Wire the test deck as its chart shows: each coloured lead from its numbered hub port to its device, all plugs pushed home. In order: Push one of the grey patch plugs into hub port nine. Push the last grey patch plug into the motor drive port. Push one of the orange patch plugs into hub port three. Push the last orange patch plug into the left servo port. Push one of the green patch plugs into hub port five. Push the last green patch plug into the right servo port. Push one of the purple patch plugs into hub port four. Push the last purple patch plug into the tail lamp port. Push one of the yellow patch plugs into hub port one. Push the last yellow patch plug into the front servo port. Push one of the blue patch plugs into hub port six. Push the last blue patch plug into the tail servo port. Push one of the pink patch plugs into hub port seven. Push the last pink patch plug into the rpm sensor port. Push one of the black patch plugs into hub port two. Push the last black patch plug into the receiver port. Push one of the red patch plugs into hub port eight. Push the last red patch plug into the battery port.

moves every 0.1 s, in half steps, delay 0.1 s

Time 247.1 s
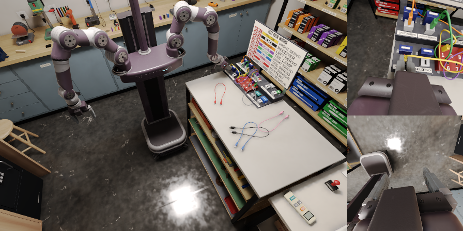C551 R349718424500600500407500464094e371600450 L598733551569569523532500405008e547626535

L497506500499498502500
L497506500499496502500
L499508502
L499508502498498503500
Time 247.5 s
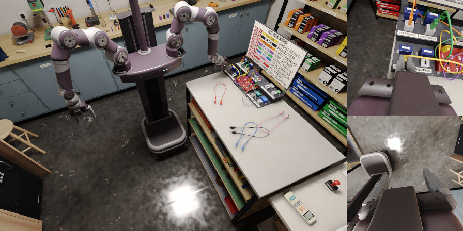C551 R349718423500600500407500464094e371600450 L598733550569568525534500406008e547626534

hold
hold
hold
L500508500
L501508498
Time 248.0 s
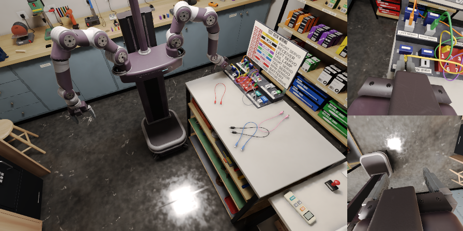C551 R349718423500600500407500464094e371600450 L598733551569568524534499406008e547626534

L503506500500500503500
L504506498
L505506496
L508506496
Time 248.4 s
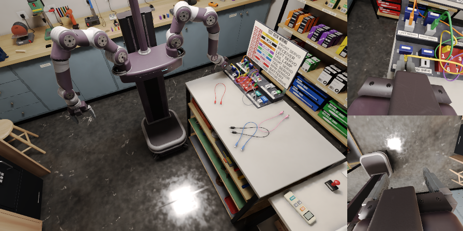C551 R349718424500600500407500464094e371600450 L598733550568569525535500406008e547626534

L509506495
hold
hold
L509508495497500500500
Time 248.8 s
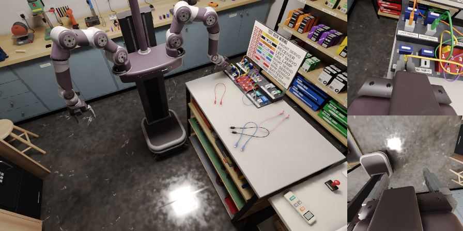C551 R349718424500600500407500464094e371600450 L598733550568569526535501406008e547626533

L509512495497498500500
L508514493498496499500
L509514495497496500500
L509514495496496502500
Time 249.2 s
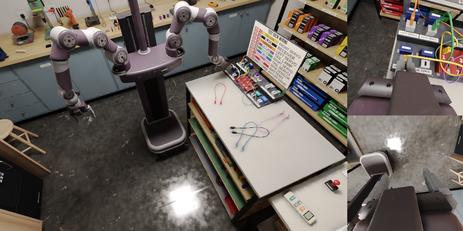C551 R349718424500600500407500464094e371600450 L598733550567568528538501407008e548627532

L509516495
hold
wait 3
L509516495496504502500
L509516495496506502500
